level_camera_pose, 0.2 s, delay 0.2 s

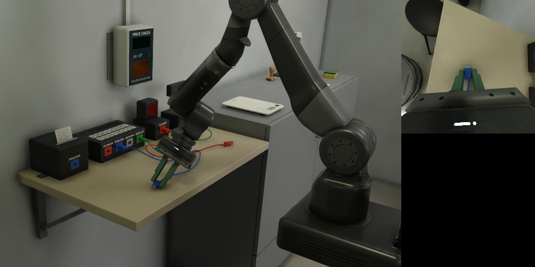R -89 595 1265, -48 82 -32, -86 -37 35, 19. Camera 616, 2 33 94, 100 -5 0
R478649566452582468414463535019

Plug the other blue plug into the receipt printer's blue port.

R477649567453582468413464535016
